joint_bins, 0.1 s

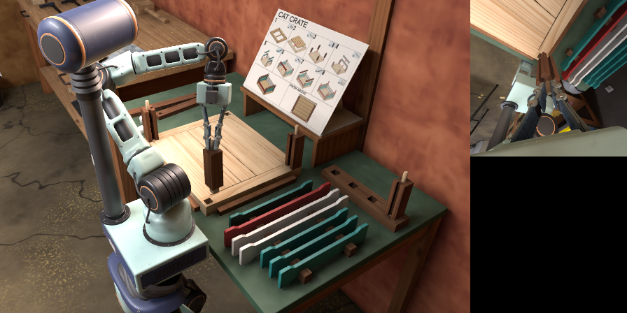R joints 76 -59 61 117 29 103 -75, 245 109 275, -23 -26 -94, 74 -68 1, 12. Torso joints 363. Base. Camera -301 -827 1001, 45 67 -58, 83 -56 0

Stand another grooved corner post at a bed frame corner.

126 126 130 132 129 126 130 0 128 128 128 128
